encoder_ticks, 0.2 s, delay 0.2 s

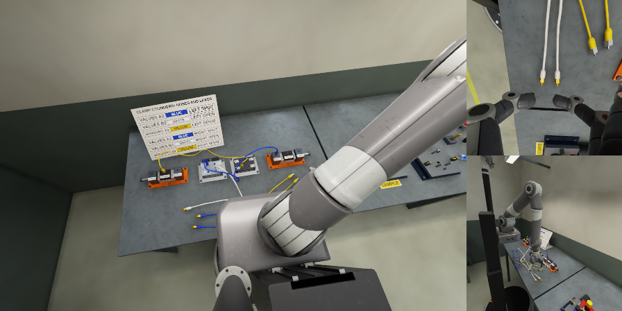R joints 60 43 -2 138 17 -8 -77, 219 -320 104, 1 -12 -99, 100 6 0, 27, tips 0 -26 158, 30 125 157, 0 24 160, -30 121 160. Torso joints 979. Base. Head -7 62. Camera 4 149 979, 47 -6 -88, -13 -99 0
2726,2535,2029,3616,2246,1955,1167,27,0,-26,158,30,125,157,0,24,160,-30,121,160,979,0,0,2048,1965,2753

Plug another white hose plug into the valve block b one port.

2738,2645,2047,3586,2289,1834,1245,27,0,-26,158,30,125,157,0,24,160,-30,125,157,979,0,0,2048,1963,2753
